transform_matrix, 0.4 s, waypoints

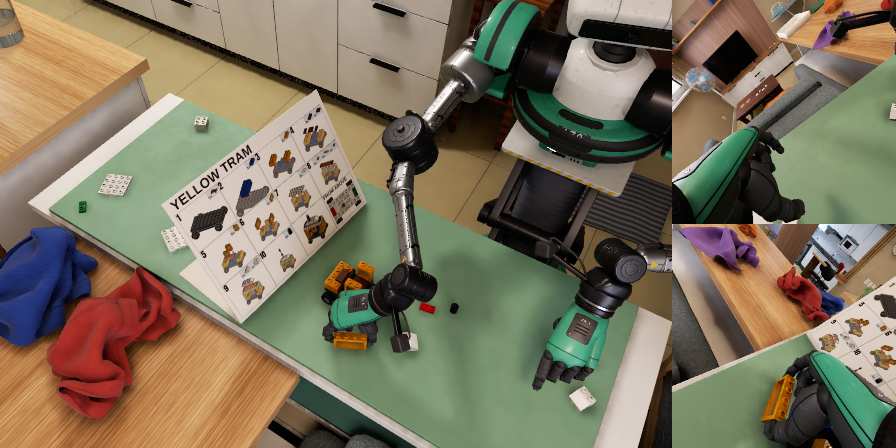R 678 -196 36, 0 0 -100, 47 -88 0, 40, tips 15 7 125, 16 79 125, 6 44 69, -10 40 62, -21 39 56. L 581 136 142, 1 -1 -100, -100 0 -1, 48, tips 15 -4 124, 15 -89 125, 6 -44 74, -10 -41 66, -22 -39 59. Base. Camera 1104 48 1017, -52 -34 -78, -54 84 0
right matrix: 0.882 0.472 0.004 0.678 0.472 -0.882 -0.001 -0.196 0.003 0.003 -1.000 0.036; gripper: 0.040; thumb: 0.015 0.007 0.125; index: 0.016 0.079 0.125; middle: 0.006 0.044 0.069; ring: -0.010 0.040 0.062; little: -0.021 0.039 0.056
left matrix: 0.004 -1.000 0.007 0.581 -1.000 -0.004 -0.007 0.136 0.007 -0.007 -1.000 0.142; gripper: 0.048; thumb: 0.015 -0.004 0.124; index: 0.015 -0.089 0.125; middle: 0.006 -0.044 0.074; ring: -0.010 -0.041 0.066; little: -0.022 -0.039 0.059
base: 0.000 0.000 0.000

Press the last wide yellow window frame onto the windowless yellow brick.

right matrix: 0.882 0.472 0.004 0.678 0.472 -0.882 -0.001 -0.196 0.003 0.003 -1.000 0.041; gripper: 0.025; thumb: 0.016 0.031 0.122; index: 0.018 0.057 0.121; middle: 0.006 0.044 0.065; ring: -0.010 0.041 0.058; little: -0.021 0.040 0.053
left matrix: 0.004 -1.000 0.008 0.581 -1.000 -0.004 -0.007 0.136 0.007 -0.008 -1.000 0.142; ring: -0.010 -0.040 0.066; little: -0.021 -0.039 0.060
